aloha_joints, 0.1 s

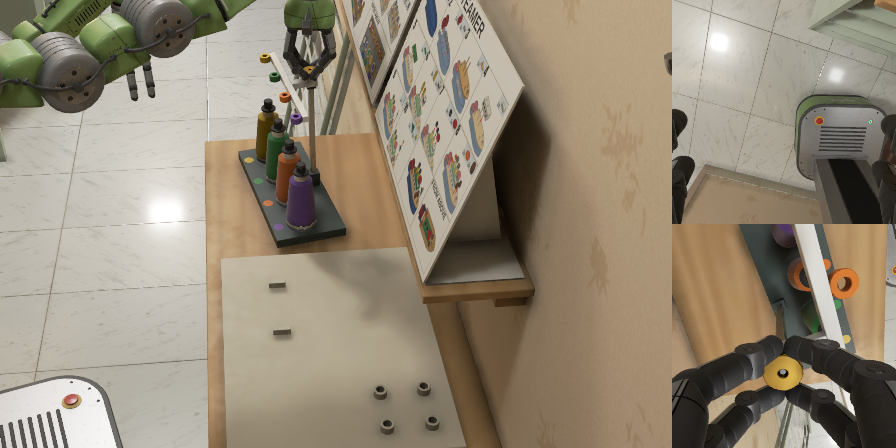R joints -13 73 20 19 57 -144 -86, 692 -60 284, 0 0 -100, -92 40 0, 0, tips 19 -8 146, 18 8 146, -18 8 146, -18 -7 145. L joints 18 -31 89 60 75 -165 147, 427 310 127, 0 0 -100, 0 -100 0, 126, tips 18 74 147, 18 -74 147, -18 -74 147, -18 74 147. Torso joints 742. Base. Camera 123 -1537 1144, 31 73 -61, 92 -38 1
[0.314, -0.540, 1.559, 1.047, 1.315, -2.881, 2.572, 1.00, 0.018, 0.074, 0.147, 0.018, -0.074, 0.147, -0.018, -0.074, 0.147, -0.018, 0.074, 0.147, -0.220, 1.269, 0.346, 0.324, 1.003, -2.522, -1.509, 0.00, 0.019, -0.008, 0.146, 0.018, 0.008, 0.146, -0.018, 0.008, 0.146, -0.018, -0.007, 0.145, 0.742, 0.000, 0.000, 0.000]

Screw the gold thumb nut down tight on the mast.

[0.314, -0.539, 1.559, 1.047, 1.315, -2.881, 2.572, 1.00, 0.018, 0.074, 0.147, 0.018, -0.074, 0.147, -0.018, -0.074, 0.147, -0.018, 0.074, 0.147, -0.221, 1.279, 0.370, 0.264, 0.964, -2.471, -1.312, 0.00, 0.019, -0.007, 0.146, 0.018, 0.009, 0.146, -0.018, 0.008, 0.146, -0.018, -0.008, 0.145, 0.742, 0.000, 0.000, 0.000]
